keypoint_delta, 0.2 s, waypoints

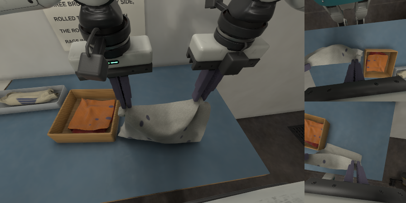R 130 276 254, -5 99 11, 99 4 14, 10. L -68 273 227, -1 99 11, -98 1 -18, 2. Base. Head -10 50. Camera 519, 0 76 64, 100 0 0

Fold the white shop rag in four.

R501493505504500506496500505 L500493505498501501505499510 E499500
